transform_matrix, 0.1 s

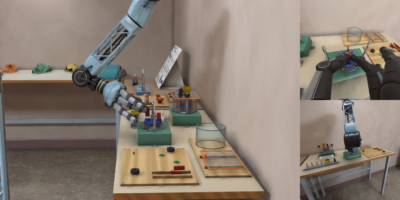R 495 -81 115, 74 -52 -42, -55 -84 6, 0, tips 0 -12 175, 30 94 176, 0 9 178, -30 95 176. Camera 5 -1648 484, 31 93 -20, 95 -31 0
matrix: 0.383 -0.546 0.745 0.495 -0.187 -0.835 -0.517 -0.081 0.905 0.059 -0.422 0.115; gripper: 0.000; thumb: 0.000 -0.012 0.175; index: 0.030 0.094 0.176; middle: 0.000 0.009 0.178; ring: -0.030 0.095 0.176

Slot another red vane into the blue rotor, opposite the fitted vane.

matrix: 0.386 -0.544 0.745 0.495 -0.186 -0.837 -0.515 -0.081 0.903 0.060 -0.424 0.115; thumb: 0.000 0.000 0.169; index: 0.030 0.090 0.178; middle: 0.000 -0.012 0.168; ring: -0.030 0.090 0.178
